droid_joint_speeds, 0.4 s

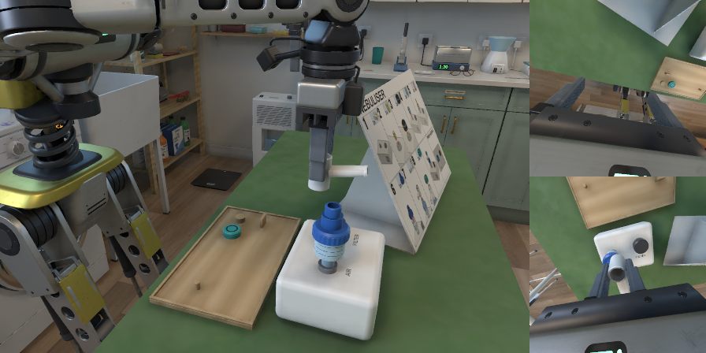R joints 103 19 -101 60 -76 91 41, 566 -137 1047, 0 0 -100, 4 100 0, 28. L joints 129 51 -117 97 -66 92 -139, 441 268 1118, 0 0 -100, 0 -100 0, 110. Torso joints 434. Camera 638 -601 1251, -28 86 -43, 95 31 1

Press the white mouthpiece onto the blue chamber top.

[-0.07, -0.08, -0.01, -0.37, -0.02, 0.01, -0.28, 0.85, 0.00, 0.00, 0.00, 0.00, 0.00, 0.00, 0.00, 0.00, 0.000]
